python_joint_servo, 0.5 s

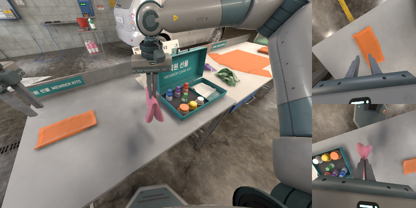R joints 120 22 -97 112 -63 84 -94, 483 -34 1057, 0 0 -100, -1 100 0, 6. L joints 124 72 -104 116 107 -102 -40, 468 434 1042, 0 0 -100, 99 10 0, 34. Torso joints 622. Base. Head -7 45. Camera 135 -8 1350, 70 -9 -71, -12 -99 0
right.servo_j([2.088, 0.387, -1.696, 1.949, -1.105, 1.467, -1.647])
right.gripper.move(0.006)
left.servo_j([2.168, 1.260, -1.812, 2.021, 1.873, -1.787, -0.697])
left.gripper.move(0.034)
torso.move(0.622)
base.move(0.000, 0.000, 0.000)
head.move(-0.120, 0.781)

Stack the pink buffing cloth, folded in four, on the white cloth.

right.servo_j([2.154, 0.653, -1.758, 2.066, -1.090, 1.516, -1.490])
right.gripper.move(0.005)
left.servo_j([2.166, 1.261, -1.813, 2.021, 1.871, -1.786, -0.699])
